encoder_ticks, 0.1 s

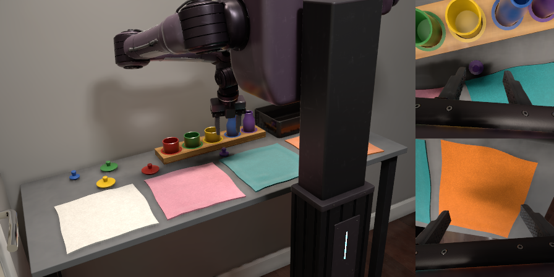R joints 19 106 -44 139 -60 -6 116, 260 -342 154, 0 5 -100, 22 -97 -5, 110. L joints 75 21 -100 110 -75 -32 157, 385 7 96, 23 -8 -97, -32 -95 0, 58. Torso joints 801. Base. Camera -757 625 646, 83 -39 -41, -45 -89 -7
2265,3253,1544,3632,1362,1982,3365,110,2897,2286,913,3296,1199,1685,3839,58,801,0,0,2048

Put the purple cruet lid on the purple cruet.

2266,3255,1545,3633,1361,1984,3365,110,2896,2320,907,3315,1205,1700,3817,58,800,0,0,2048
